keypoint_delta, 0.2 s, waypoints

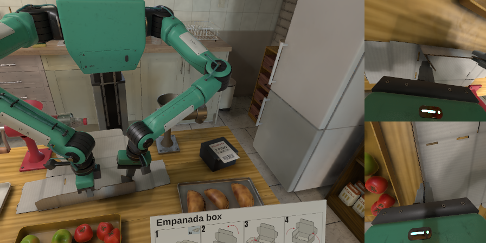R -268 669 512, -2 100 4, -30 -4 95, 2. L -153 679 594, -25 97 0, -93 -23 -30, 0. Base. Camera 717, 4 57 82, 100 -7 0

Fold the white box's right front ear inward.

R500507501500499503502500494 L532495515500500502500500502 B500500500
